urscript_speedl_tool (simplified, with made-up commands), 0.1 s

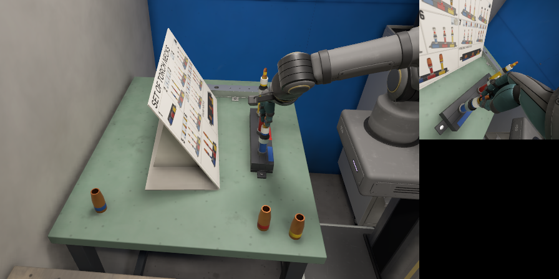R 143 477 644, 0 100 0, -6 0 100, 4, tips 13 31 105, 20 49 105, 5 47 105. Base. Camera 627, 0 64 77, 100 0 0

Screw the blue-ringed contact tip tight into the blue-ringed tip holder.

speedl(in_tool([-0.001, 0.001, -0.004, 0.02, 0.00, -2.00]), a=5)
rq_move(215)
set_thumb([0.009, -0.034, 0.000])
set_index([0.003, 0.042, 0.002])
set_middle([0.000, 0.039, 0.000])
set_base([0.000, 0.000, 0.00])
